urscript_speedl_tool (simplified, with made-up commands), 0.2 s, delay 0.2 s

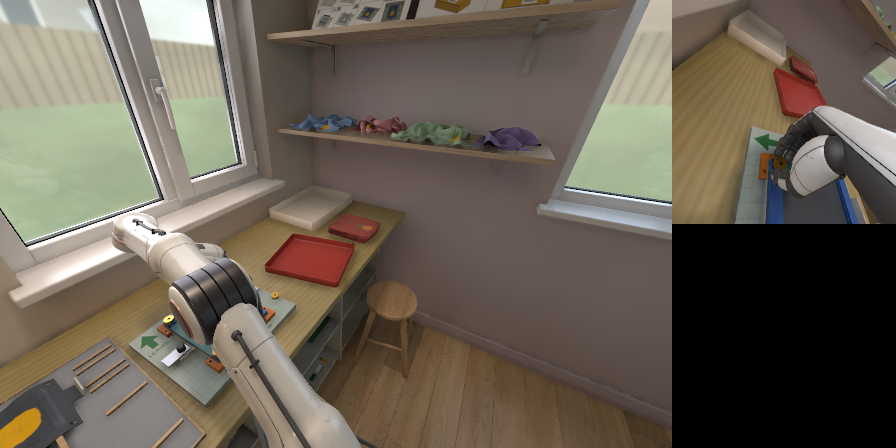R -402 587 646, 1 100 0, 78 0 63, 19, tips 22 45 177, 33 85 178, 9 85 178, -14 57 93, -30 55 85. Base. Camera 1452, 0 49 87, 100 0 0

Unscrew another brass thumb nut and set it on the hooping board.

speedl(in_tool([0.000, 0.000, 0.000, 0.01, 0.00, -1.56]), a=5)
rq_move(252)
set_thumb([0.000, 0.000, 0.000])
set_index([-0.003, -0.012, 0.000])
set_middle([0.000, -0.007, -0.002])
set_ring([0.000, 0.000, -0.018])
set_little([0.002, 0.004, -0.015])
set_base([0.000, 0.000, 0.00])
